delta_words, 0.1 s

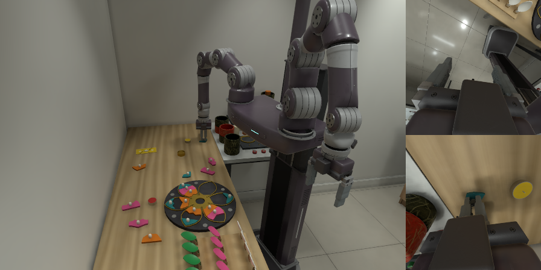R 5 752 1450, 0 100 -1, -100 0 -1, 12. L 351 476 588, 0 100 0, -42 0 91, 94. Base. Camera 1574, 0 45 89, 100 0 0

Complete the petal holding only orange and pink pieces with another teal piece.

R up 13 near 1 tipaway 0 close 4 L right 0 tipaway 0 B500500500
